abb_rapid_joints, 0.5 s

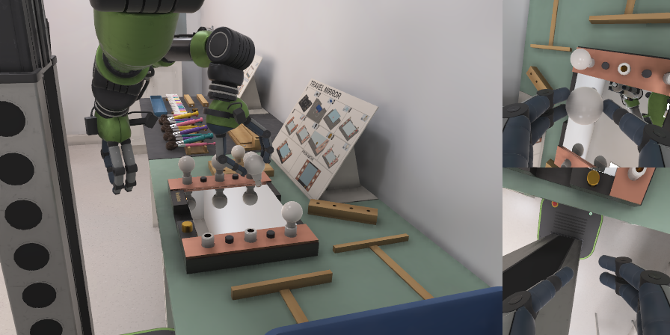R joints -96 -53 124 16 -33 156, 54 -122 173, 0 0 -100, 34 -94 0, 31, tips 0 -24 145, 12 23 146, -12 23 146. L joints -55 -3 98 18 -93 56, 327 -119 188, 45 -17 -88, -89 -12 -44, 38, tips 0 27 145, 12 -28 146, -12 -28 147. Torso joints 837. Base. Camera 90 -908 505, 27 89 -37, 96 -28 3
T_ROB_R: MoveAbsJ [-96.1,-53.2,124.2,15.8,-33.0,155.9], vmax, fine, tool0;
T_ROB_R: g_MoveTo 30.6;
T_ROB_R: Set_thumb [0.0,-24.4,145.1];
T_ROB_R: Set_index [11.5,23.4,146.3];
T_ROB_R: Set_middle [-11.5,23.3,146.2];
T_ROB_L: MoveAbsJ [-54.6,-3.4,98.4,17.7,-92.7,56.0], vmax, fine, tool0;
T_ROB_L: g_MoveTo 37.8;
T_ROB_L: Set_thumb [0.0,27.1,145.1];
T_ROB_L: Set_index [11.5,-27.6,146.4];
T_ROB_L: Set_middle [-11.5,-28.0,146.7];
Set_torso [836.7];
Set_base [0.0,0.0,0.0];

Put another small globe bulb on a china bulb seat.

T_ROB_R: MoveAbsJ [-96.3,-53.0,124.1,15.4,-33.1,156.5], vmax, fine, tool0;
T_ROB_R: g_MoveTo 30.5;
T_ROB_R: Set_thumb [0.0,-24.5,145.1];
T_ROB_R: Set_index [11.5,24.2,146.2];
T_ROB_R: Set_middle [-11.5,23.1,146.1];
T_ROB_L: MoveAbsJ [-59.3,13.8,68.4,23.0,-91.3,67.7], vmax, fine, tool0;
T_ROB_L: g_MoveTo 23.1;
T_ROB_L: Set_thumb [0.0,17.0,142.2];
T_ROB_L: Set_index [11.5,-20.4,145.1];
T_ROB_L: Set_middle [-11.5,-19.1,144.7];
Set_base [0.0,-0.1,0.0];
